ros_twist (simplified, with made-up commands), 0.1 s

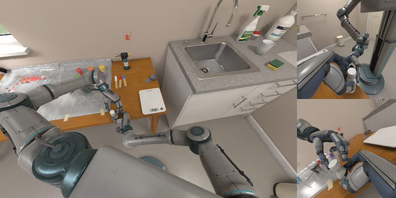R 329 347 807, 7 95 -30, 100 -7 0, 27, tips 13 21 122, 24 63 123, 7 64 121, -8 29 64, -17 31 57. L 331 349 857, -49 -9 -87, -19 98 1, 44, tips 15 -17 122, 24 -78 123, 6 -75 123, -8 -30 74, -18 -31 65. Camera 115 25 1455, 52 21 -83, 37 -93 0

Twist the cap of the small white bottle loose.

right_twist: {linear: {x: 0.000, y: 0.000, z: 0.000}, angular: {x: 0.00, y: 0.00, z: 0.00}}
right_gripper: {position: 0.012}
right_thumb: {thumb_x: 0.000, thumb_y: 0.000, thumb_z: 0.000}
right_index: {index_x: 0.000, index_y: 0.000, index_z: 0.000}
right_middle: {middle_x: 0.000, middle_y: 0.000, middle_z: 0.000}
right_ring: {ring_x: 0.000, ring_y: 0.000, ring_z: 0.000}
right_little: {little_x: 0.000, little_y: 0.000, little_z: 0.000}
left_twist: {linear: {x: -0.012, y: -0.003, z: 0.018}, angular: {x: 0.00, y: -0.24, z: -0.31}}
left_gripper: {position: 0.044}
left_thumb: {thumb_x: 0.000, thumb_y: 0.000, thumb_z: 0.000}
left_index: {index_x: 0.000, index_y: 0.011, index_z: 0.001}
left_middle: {middle_x: 0.000, middle_y: 0.000, middle_z: 0.000}
left_ring: {ring_x: 0.000, ring_y: 0.000, ring_z: 0.000}
left_little: {little_x: 0.000, little_y: 0.000, little_z: 0.000}
